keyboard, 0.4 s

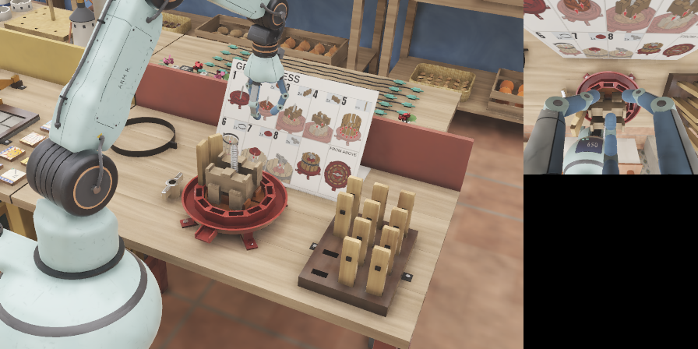R 14 704 1273, -2 100 0, 57 1 -82, 38, tips 0 -27 147, 24 14 147, -23 13 146. Base. Camera 946, 1 58 82, 100 -2 0

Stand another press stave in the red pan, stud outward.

B 19 -17 0.0
